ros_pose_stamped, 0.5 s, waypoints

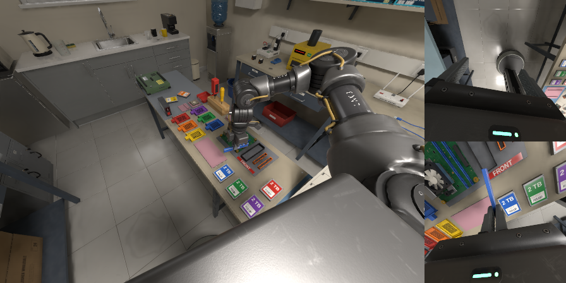R 473 -297 154, 0 0 -100, -100 7 0, 5. L 479 416 438, 0 0 -100, 0 -100 0, 110. Base. Camera 122 -29 702, 59 -25 -77, -39 -92 0
right_pose: {position: {x: 0.4726, y: -0.2966, z: 0.1537}, orientation: {x: -0.682, y: 0.731, z: 0.001, w: 0.000}}
right_gripper: {position: 0.0047}
left_pose: {position: {x: 0.4785, y: 0.4162, z: 0.4376}, orientation: {x: 1.000, y: 0.000, z: -0.001, w: 0.001}}
left_gripper: {position: 0.1100}
base: {forward: 0.0000, left: 0.0000, turn_left: 0.000}

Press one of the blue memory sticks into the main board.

right_pose: {position: {x: 0.5509, y: -0.3783, z: 0.1071}, orientation: {x: -0.767, y: 0.642, z: -0.001, w: 0.001}}
right_gripper: {position: 0.0002}
left_pose: {position: {x: 0.4781, y: 0.4155, z: 0.4381}, orientation: {x: 1.000, y: 0.000, z: 0.000, w: 0.000}}
